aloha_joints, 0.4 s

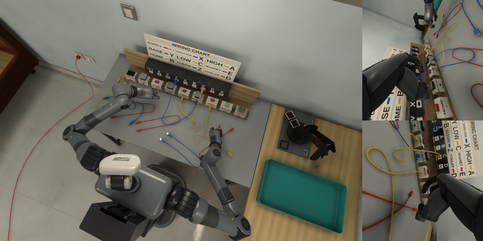R joints -8 68 -31 132 -8 -46 27, 496 -263 883, 48 -38 -79, 76 63 16, 17, tips 17 23 108, 26 69 109, 6 44 75, -13 40 66. L joints 8 58 -6 133 68 -59 -41, 535 197 1006, 54 0 -84, -23 96 -15, 15, tips 18 -24 108, 26 -68 109, 6 -43 74, -13 -40 66. Torso joints 647. Base. Camera 95 -193 2108, 31 14 -94, 41 -91 0
[0.140, 1.007, -0.100, 2.326, 1.195, -1.031, -0.707, 0.16, 0.018, -0.024, 0.108, 0.026, -0.068, 0.109, 0.006, -0.043, 0.074, -0.013, -0.040, 0.066, -0.142, 1.182, -0.543, 2.306, -0.140, -0.796, 0.480, 0.17, 0.017, 0.023, 0.108, 0.026, 0.069, 0.109, 0.006, 0.044, 0.075, -0.013, 0.040, 0.066, 0.647, 0.000, 0.000, 0.000]

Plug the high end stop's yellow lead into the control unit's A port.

[0.141, 1.007, -0.101, 2.326, 1.194, -1.031, -0.706, 0.16, 0.017, -0.024, 0.108, 0.026, -0.068, 0.109, 0.006, -0.043, 0.074, -0.013, -0.040, 0.066, -0.132, 0.911, -0.548, 2.275, -0.316, -1.386, 0.709, 0.18, 0.017, 0.023, 0.108, 0.026, 0.069, 0.109, 0.006, 0.044, 0.075, -0.013, 0.040, 0.066, 0.646, 0.000, 0.000, 0.000]
